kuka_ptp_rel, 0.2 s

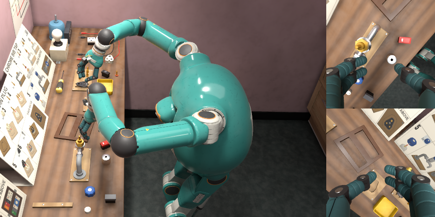R joints 75 72 -42 116 -105 89 -82, 514 -242 238, 42 5 -90, 70 -65 30, 14, tips 0 -16 145, 12 15 147, -12 15 147. L joints 103 52 -78 105 -85 81 -72, 459 67 186, 9 -8 -99, -85 -53 -3, 48, tips 0 33 145, 12 -32 146, -12 -32 147. Torso joints 467. Base. Camera 362 1263 1381, -11 -74 -66, -99 8 8

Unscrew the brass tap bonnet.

R: GRIP(14.4)
L: PTP_REL {A1 0.67, A2 -4.89, A3 -0.40, A4 -12.12, A5 2.37, A6 4.00, A7 -13.29}
L: GRIP(48.7)
